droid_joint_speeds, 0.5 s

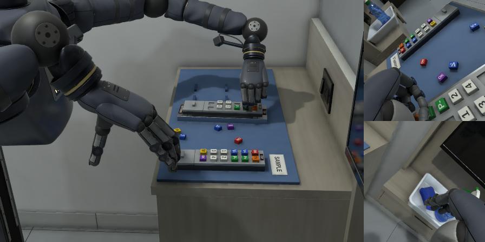R joints 102 104 -63 144 -85 86 -139, 319 -347 261, 0 0 -100, 100 0 0, 96, tips 15 -12 123, 21 106 124, 4 106 125, -13 107 122, -28 104 102. L joints 87 46 -101 68 133 -71 -87, 572 246 46, -1 -3 -100, 13 99 -3, 0, tips 18 -40 106, 20 -51 107, 6 -44 70, -10 -40 62, -21 -40 56. Torso joints 612. Base. Camera 403 -959 643, -1 89 -47, 100 0 -3

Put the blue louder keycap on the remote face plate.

[0.00, -0.01, 0.00, -0.01, 0.00, 0.01, 0.00, 0.00, 0.000, 0.000, 0.000, 0.000, 0.000, 0.000, 0.000, 0.000, 0.000, 0.000, 0.000, 0.000, 0.000, 0.000, 0.000, 0.13, 0.26, -0.12, 0.83, -0.13, 0.30, 0.32, 0.90, -0.002, 0.025, 0.004, -0.004, -0.029, 0.004, 0.000, 0.000, 0.010, 0.000, 0.000, 0.008, -0.001, 0.003, 0.007, -0.002, 0.000, 0.000, 0.000]
